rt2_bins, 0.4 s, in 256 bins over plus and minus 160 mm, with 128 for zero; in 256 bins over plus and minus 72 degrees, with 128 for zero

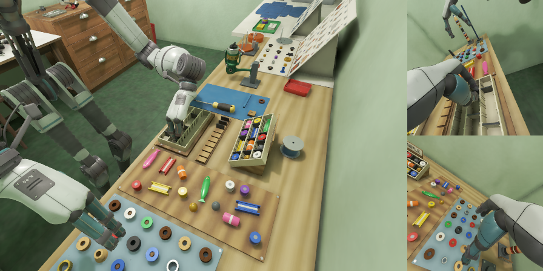R 584 -333 172, 0 0 -100, 100 0 0, 119, tips 21 -14 152, 30 130 154, 6 130 155. L 532 55 26, 1 -17 -98, -26 95 -17, 0, tips 19 -52 152, 29 -69 154, 9 -56 79. Base. Camera 876 -366 582, -33 60 -73, 89 45 -3

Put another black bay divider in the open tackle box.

0 128 128 128 128 128 128 0 128 128 128 128 128 128 128 128 128 128 128 128 128 128 128 255 128 131 128 129 125 128 128 128 128 128 128 128
